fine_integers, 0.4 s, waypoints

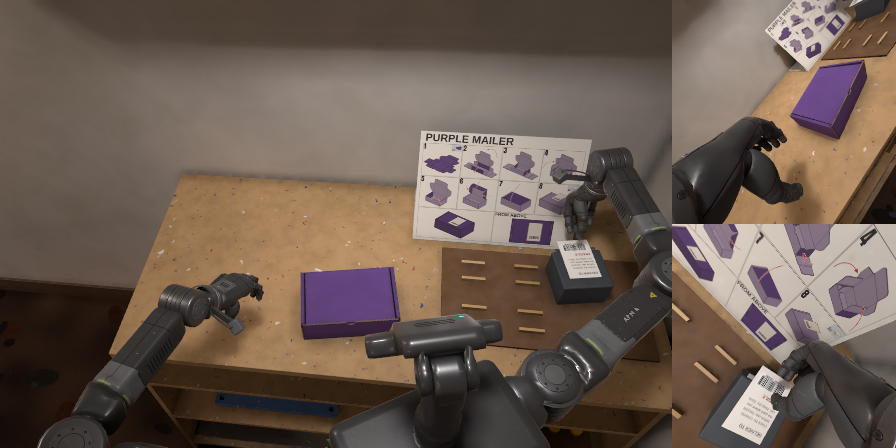R 379 -628 128, -48 19 -86, 80 -30 -51, 27, tips 15 26 124, 21 67 125, 4 68 125, -13 68 122, -28 70 109. L 477 187 174, 5 -7 -100, -60 80 -9, 66, tips 15 -7 125, 21 -87 125, 4 -87 126, -12 -88 122, -27 -89 109. Base. Camera -204 203 1241, 60 -21 -77, -39 -92 -5
37905,-62812,12779,-21930,-15129,4156,2653,1506,2596,12414,2076,6722,12515,433,6776,12491,-1267,6764,12170,-2768,6991,10935,47721,18702,17396,-9857,29519,-1308,6550,1513,-676,12457,2090,-8709,12512,406,-8744,12561,-1237,-8770,12188,-2739,-8949,10911,0,0,0

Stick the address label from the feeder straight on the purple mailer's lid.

38172,-62967,11838,-21930,-15110,4221,2695,1514,2545,12408,2074,6738,12486,434,6781,12488,-1269,6761,12173,-2761,6979,10933,47725,18695,17386,-9861,29529,-1327,6582,1519,-649,12457,2088,-8675,12512,404,-8761,12563,-1234,-8738,12188,-2734,-8898,10914,-3,29,2
